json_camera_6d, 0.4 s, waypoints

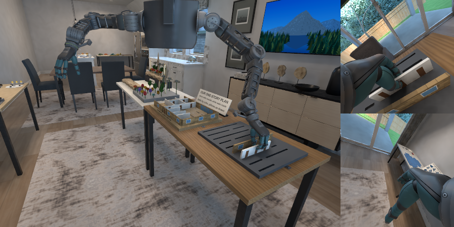R -525 -207 926, -2 93 37, -17 36 -92, 96, tips 15 -12 123, 21 106 124, 4 106 125, -13 107 122. L 448 171 905, 1 95 32, -46 -28 84, 7, tips 15 -36 125, 24 -59 125, 6 -58 125, -10 -40 66. Base. Camera 1366, 2 -93 -37
{"right": {"position": [-0.525, -0.207, 0.926], "rotation": [0.986, 0.077, -0.150, -0.168, 0.362, -0.917], "gripper": 0.096, "thumb": [0.015, -0.012, 0.123], "index": [0.021, 0.106, 0.124], "middle": [0.004, 0.106, 0.125], "ring": [-0.013, 0.107, 0.122]}, "left": {"position": [0.448, 0.171, 0.905], "rotation": [-0.888, 0.157, -0.433, -0.461, -0.277, 0.843], "gripper": 0.007, "thumb": [0.015, -0.036, 0.125], "index": [0.024, -0.059, 0.125], "middle": [0.006, -0.058, 0.125], "ring": [-0.010, -0.040, 0.066]}, "base": [0.000, 0.000, 0.000]}

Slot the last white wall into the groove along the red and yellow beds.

{"right": {"position": [-0.525, -0.208, 0.926], "rotation": [0.987, 0.076, -0.144, -0.162, 0.363, -0.918], "gripper": 0.096, "thumb": [0.015, -0.012, 0.123], "index": [0.021, 0.106, 0.124], "middle": [0.004, 0.106, 0.125], "ring": [-0.013, 0.107, 0.122]}, "left": {"position": [0.448, 0.170, 0.905], "rotation": [-0.892, 0.159, -0.424, -0.452, -0.283, 0.846], "gripper": 0.000, "thumb": [0.016, -0.045, 0.123], "index": [0.023, -0.055, 0.125], "middle": [0.006, -0.054, 0.124], "ring": [-0.010, -0.040, 0.066]}, "base": [0.000, 0.000, 0.000]}
